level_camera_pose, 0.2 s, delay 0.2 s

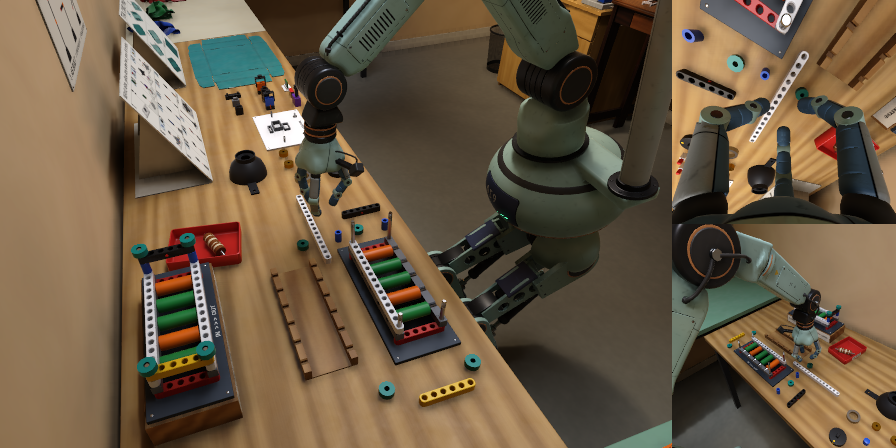R -49 581 777, -5 100 -2, -94 -6 -32, 37, tips 0 -27 146, 23 13 146, -23 13 147. Base. Camera 683, -2 64 77, 100 3 0
R488645444495600498406494468037t500500500i500500500m500500500 B500500500

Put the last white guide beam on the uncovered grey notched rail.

R481659455500600500405499468037
